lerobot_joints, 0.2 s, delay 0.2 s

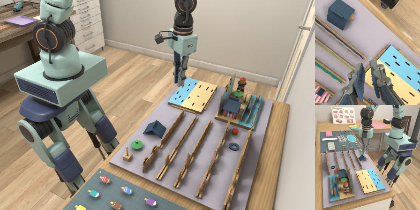R joints -18 20 7 113 -3 47 -28, 421 181 182, -1 0 -100, -83 56 1, 14. Torso joints 374. Base. Camera 718 -564 662, -37 71 -60, 88 47 1
{"j1.pos": -18.4, "j2.pos": 19.8, "j3.pos": 7.3, "j4.pos": 113.3, "j5.pos": -2.8, "j6.pos": 47.3, "j7.pos": -28.5, "grip.pos": 10, "t1.pos": 373.8, "forward.pos": 0.0, "left.pos": 0.0, "turn_left.pos": 0.0}

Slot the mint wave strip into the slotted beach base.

{"j1.pos": -9.4, "j2.pos": 28.0, "j3.pos": 9.2, "j4.pos": 110.9, "j5.pos": -6.3, "j6.pos": 41.6, "j7.pos": -51.4, "grip.pos": 10, "t1.pos": 373.8, "forward.pos": 0.0, "left.pos": 0.0, "turn_left.pos": 0.0}
